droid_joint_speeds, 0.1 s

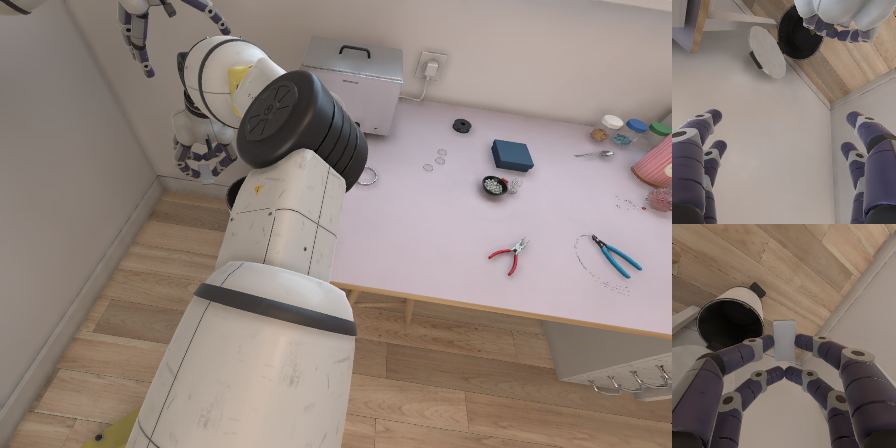R joints 113 1 -126 62 -46 55 99, 869 81 636, 7 28 -96, -59 79 19, 29, tips 29 -26 235, 29 29 234, -29 12 230, -29 -11 230. L joints 101 7 -64 49 58 -97 -4, 1030 148 921, 43 7 -90, -70 65 -28, 202, tips 29 117 234, 29 -117 235, -29 -117 235, -29 117 234. Torso joints 333. Camera 246 -409 1333, 59 5 -81, 20 -97 9

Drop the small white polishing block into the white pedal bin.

[-0.18, -0.18, -0.15, -0.05, -0.81, -0.29, 0.78, 0.93, 0.000, 0.000, 0.000, 0.000, 0.000, 0.000, 0.000, 0.000, 0.000, 0.000, 0.000, 0.000, 0.00, 0.00, 0.00, 0.00, 0.00, 0.00, 0.00, 0.00, 0.000, 0.000, 0.000, 0.000, 0.000, 0.000, 0.000, 0.000, 0.000, 0.000, 0.000, 0.000, -0.002]
